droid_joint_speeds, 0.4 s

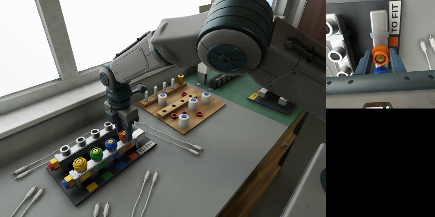R joints -38 58 -32 73 33 57 87, 652 222 91, 0 0 -100, -100 -7 0, 36. Torso joints 555. Base. Camera 188 502 571, 58 -58 -58, -71 -70 0

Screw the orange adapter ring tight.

[-0.17, 0.13, -0.37, -0.01, 0.38, 0.15, 1.89, 0.73, 0.000, 0.000, 0.000, 0.000]
